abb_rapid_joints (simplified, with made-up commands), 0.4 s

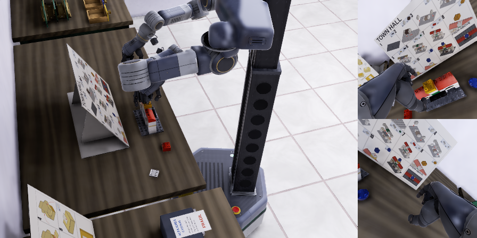R joints 68 52 -98 116 35 -66 29, 443 -161 103, 0 0 -100, 94 34 0, 35, tips 15 12 125, 15 81 125, 6 44 74, -9 40 66, -21 39 59. L joints 23 89 -118 129 45 -97 138, 348 115 133, 1 0 -100, -91 -41 -1, 45, tips 16 -7 121, 15 -91 126, 6 -43 74, -10 -40 66, -21 -39 59. Torso joints 573. Base. Camera 178 1380 1243, 2 -72 -69, -100 -4 1
T_ROB_R: MoveAbsJ [68.3,52.2,-98.4,115.5,35.0,-66.2,29.2], v10, fine, tool0;
T_ROB_R: g_MoveTo 34.7;
T_ROB_R: Set_thumb [15.2,12.4,124.7];
T_ROB_R: Set_index [15.1,80.5,125.5];
T_ROB_R: Set_middle [6.4,43.7,74.4];
T_ROB_R: Set_ring [-9.5,40.4,65.5];
T_ROB_R: Set_little [-20.9,38.7,59.4];
T_ROB_L: MoveAbsJ [22.6,89.5,-117.8,129.5,44.9,-96.7,138.0], v10, fine, tool0;
T_ROB_L: g_MoveTo 45.3;
T_ROB_L: Set_thumb [15.7,-6.9,120.7];
T_ROB_L: Set_index [15.3,-91.3,125.7];
T_ROB_L: Set_middle [6.0,-43.3,74.0];
T_ROB_L: Set_ring [-9.8,-40.2,65.6];
T_ROB_L: Set_little [-21.1,-39.0,59.4];
Set_torso [572.7];
Set_base [0.0,0.0,0.0];

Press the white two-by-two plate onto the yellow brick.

T_ROB_R: MoveAbsJ [68.3,52.2,-98.3,115.6,35.1,-66.3,29.2], v10, fine, tool0;
T_ROB_R: g_MoveTo 34.8;
T_ROB_R: Set_thumb [15.3,12.3,124.7];
T_ROB_R: Set_index [15.2,80.7,125.5];
T_ROB_R: Set_middle [6.5,43.7,74.6];
T_ROB_R: Set_ring [-9.5,40.5,65.5];
T_ROB_R: Set_little [-20.7,38.6,59.4];
T_ROB_L: MoveAbsJ [40.9,89.8,-125.2,134.0,42.6,-96.9,148.0], v300, fine, tool0;
T_ROB_L: g_MoveTo 34.8;
T_ROB_L: Set_thumb [15.8,-13.0,110.1];
T_ROB_L: Set_index [15.3,-80.8,111.0];
T_ROB_L: Set_middle [6.6,-43.7,73.8];
T_ROB_L: Set_ring [-9.9,-40.1,65.5];
T_ROB_L: Set_little [-21.6,-39.0,59.7];
Set_torso [571.8];
